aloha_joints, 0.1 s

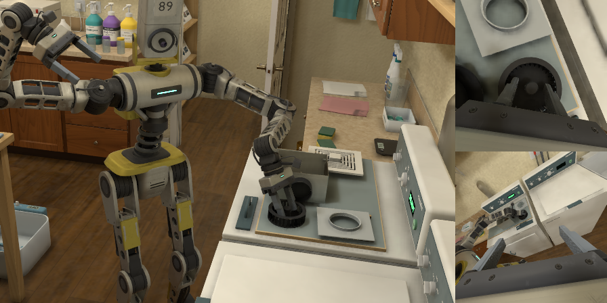R joints 48 101 10 99 -42 92 1, 296 -359 480, 58 59 -56, 58 -78 -23, 110. L joints 73 29 -81 86 -133 79 70, 587 141 41, 49 10 -87, 20 -98 0, 51. Torso joints 470. Base. Camera 1615 -921 896, -71 57 -42, 60 80 5
[1.275, 0.505, -1.407, 1.505, -2.316, 1.380, 1.227, 0.47, 0.840, 1.759, 0.171, 1.720, -0.729, 1.609, 0.013, 1.00, 0.470, 0.000, 0.000, 0.000]

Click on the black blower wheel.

[1.272, 0.505, -1.409, 1.505, -2.319, 1.377, 1.229, 0.47, 0.841, 1.758, 0.170, 1.720, -0.729, 1.610, 0.013, 1.00, 0.470, 0.000, 0.000, 0.000]
